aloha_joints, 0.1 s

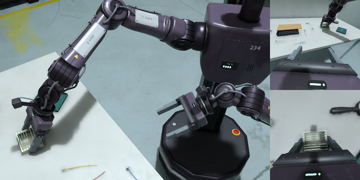R joints -30 119 6 69 -50 8 -36, 524 -711 21, 34 -43 -84, -79 -62 0, 85. L joints 52 -1 -49 103 -56 -41 -108, 447 -258 104, 36 -84 -41, -92 -39 0, 90. Torso joints 515. Camera 1018 -276 826, -69 -10 -71, -16 99 1
[0.911, -0.025, -0.852, 1.793, -0.971, -0.721, -1.888, 0.82, -0.519, 2.085, 0.096, 1.206, -0.878, 0.134, -0.634, 0.77, 0.515]

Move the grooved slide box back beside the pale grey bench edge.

[0.911, -0.026, -0.853, 1.791, -0.971, -0.721, -1.889, 0.82, -0.527, 2.086, 0.098, 1.203, -0.874, 0.135, -0.632, 0.95, 0.515]
